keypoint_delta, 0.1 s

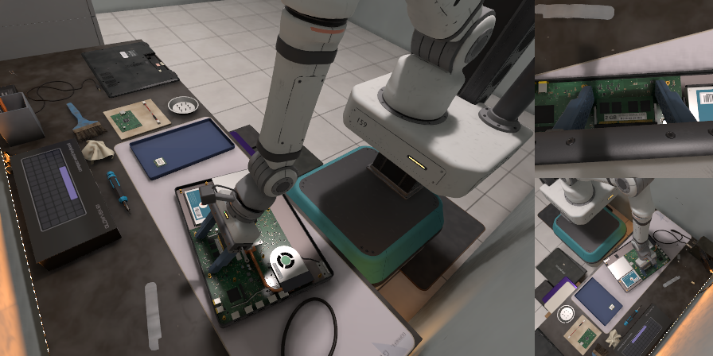R -59 545 290, -49 84 -25, -45 0 89, 73. Camera 577, 8 73 67, 99 -11 0

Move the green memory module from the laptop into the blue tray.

R500500501494501513508501485
